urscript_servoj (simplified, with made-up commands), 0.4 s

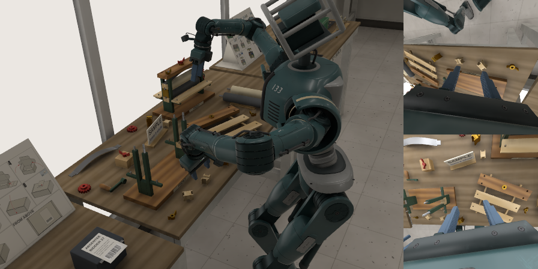R joints 128 73 -103 120 -79 96 67, 392 -320 308, 23 0 -97, -35 -94 -8, 56. L joints 116 53 -124 120 116 -51 4, 379 136 160, -5 -44 -90, 72 60 -34, 48. Torso joints 388. Base. Camera 321 1285 986, 3 -86 -51, -100 -1 -5
right: servoj([2.2338, 1.2804, -1.7974, 2.0866, -1.3703, 1.6766, 1.1650])
right: rq_move(125)
left: servoj([2.0164, 0.9299, -2.1633, 2.0920, 2.0327, -0.8967, 0.0747])
left: rq_move(144)
set_torso([0.388])
set_base([0.000, 0.000, 0.0000])

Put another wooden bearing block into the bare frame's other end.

right: servoj([2.2341, 1.2808, -1.7973, 2.0860, -1.3700, 1.6766, 1.1641])
left: servoj([1.8964, 0.8032, -2.1751, 2.0166, 2.1346, -0.7619, 0.6683])
set_base([0.000, 0.000, 0.0001])
